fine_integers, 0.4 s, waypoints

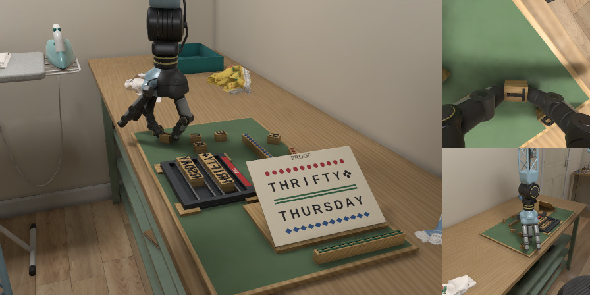R 311 440 44, -4 1 -100, -91 41 4, 27, tips 0 -27 176, 30 121 160, 0 23 178, -30 119 162. Camera 452 -630 484, 0 91 -41, 100 0 1
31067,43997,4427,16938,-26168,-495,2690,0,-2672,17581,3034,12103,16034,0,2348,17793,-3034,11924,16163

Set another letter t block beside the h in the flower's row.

32700,41219,7603,13891,-27898,-607,1135,0,-2172,17481,3034,10904,16920,0,1764,17606,-3034,11124,16764
